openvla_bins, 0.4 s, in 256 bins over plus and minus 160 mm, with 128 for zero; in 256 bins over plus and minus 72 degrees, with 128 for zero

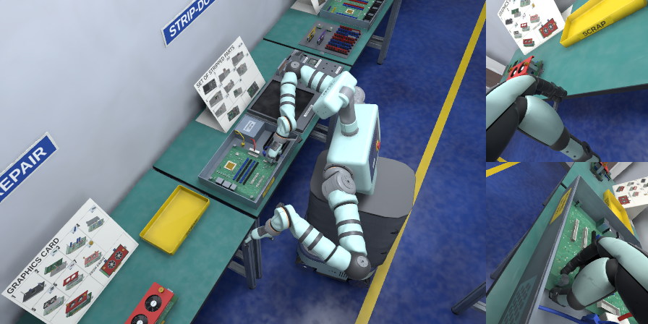R 148 -1 1838, 7 59 81, -70 60 -38, 11, tips 12 23 104, 13 57 106, 5 36 60. L 64 305 1511, 6 59 80, 98 -18 6, 81, tips 13 10 103, 18 -89 104, 3 -90 105. Base. Camera 1511, -6 -59 -80

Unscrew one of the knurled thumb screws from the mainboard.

128 128 127 133 173 188 33 128 129 128 128 127 128 128 128 128 128 128 128 128 128 128 255 128 128 128 128 128 128 128 128 128 128 128 128
